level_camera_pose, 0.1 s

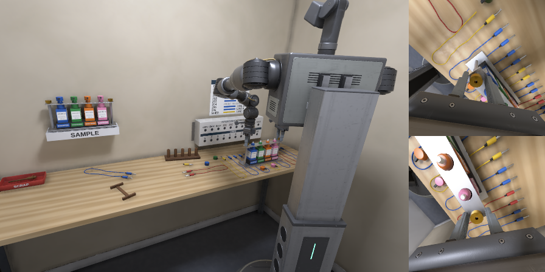R 577 514 1511, 0 100 0, -21 0 98, 37. L 313 514 1375, 0 100 0, 41 0 91, 38. Base. Camera 1477, 2 33 94, 100 -5 0
R644628628500600500479500598037 L578629594500600500541500591038 B500500500

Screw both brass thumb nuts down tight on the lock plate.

R645628628500600500479500598037 L578629594500600500493500600038
